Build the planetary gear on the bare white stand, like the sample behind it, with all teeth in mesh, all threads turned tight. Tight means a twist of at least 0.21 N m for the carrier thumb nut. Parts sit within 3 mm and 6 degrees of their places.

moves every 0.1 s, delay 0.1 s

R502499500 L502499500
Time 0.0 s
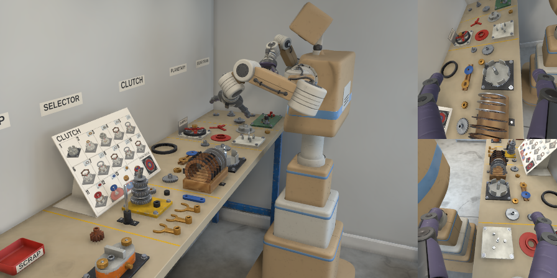C519 R571582720469553421408502538126t500426646i500574647e628581792 L523589601503553584592532477126t500575646i500426647e577562527

R502497500 L502497500
R501493500e501493500 L501492501e501489500
R501487501e502486501 L501486501e503479500
R502481501e502481501 L502481500e503474500
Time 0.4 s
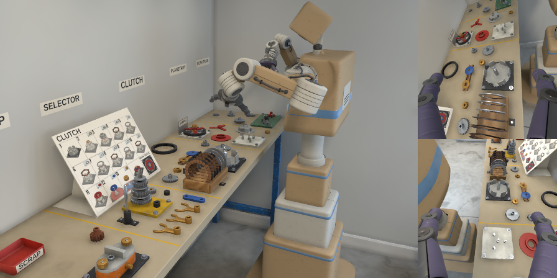C519 R571579720469553421408502538126t500426646i500574647e628578792 L523586601503553584592532476126t500575646i500426647e577557527

R502477500e500478500 L502477500e502474500
R502475500e500476500 L501475500e501473500
R502478500e501479500 L501477500e501475500
R502480500e501480500 L502479500e501477500
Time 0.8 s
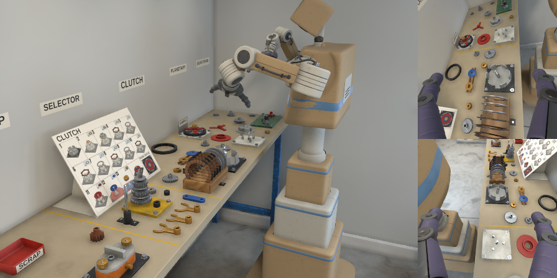C519 R571569720468553421408502538126t500426646i500574647e628568792 L523576601503554584592532476126t500575646i500426647e578546527

R501479501e501479500 L502479501e501477500
R501479501e501479500 L502479501e501477500
R502481500e501481500 L502481500e500478500
R502478500e500479500 L501478500e500476500
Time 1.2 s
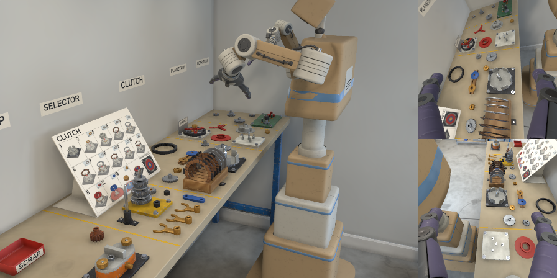C519 R571561720469553421408502538126t500426646i500574647e629559792 L523568601503553584592532476126t500575646i500426647e579537527

R502478500e500479500 L501477500e500476500
R502480501e501481500 L502480501e500478500
R502480501e501480500 L502479501e500478500
R501477500e500478500 L502477500e500476500
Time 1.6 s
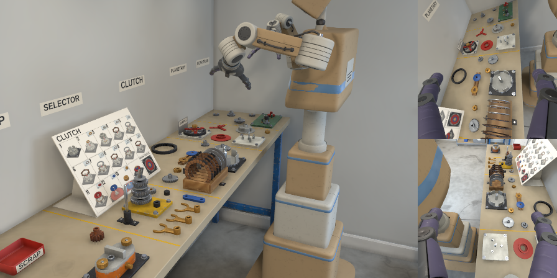C519 R571552720469553421408502538126t500426646i500574647e629550792 L523559602503553584592532476126t500575646i500426647e579527527

R501477500e500478500 L501477500e500475500
R502478500e500479500 L501478500e500476501
R502481500e501481500 L502480500e500479500
R502479500e501479500 L502479500e500477500
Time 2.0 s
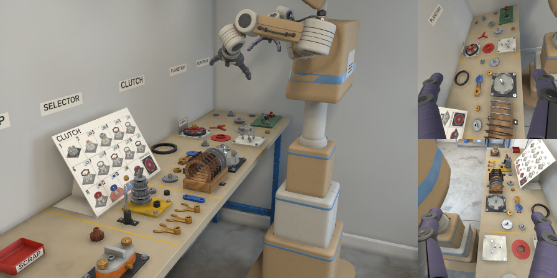C519 R571544720469553421408502538126t500426646i500574647e629543792 L523551601503553584592532476126t500575646i500426647e580519527

R502479501e501479500 L502478501e500474501
R502482501e502481500 L502481501e500475501
R502486500e503484500 L502486501e500479500
R502492500e502491500 L501492500e500487500
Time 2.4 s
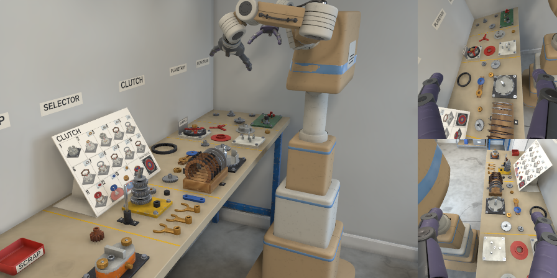C519 R571536720469553421408502538126t500426646i500574647e630533793 L523543602503553584592532476126t500575646i500426647e580506527

hold
hold
hold
hold
hold
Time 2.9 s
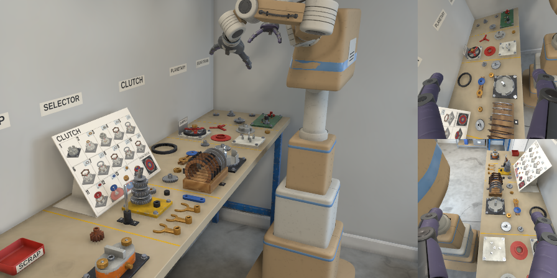C519 R571535720469553421408502538126t500426646i500574647e630532793 L523543601503553584592532477126t500575646i500426647e581505527

B500502501
B502507503
B504515506
B505522509
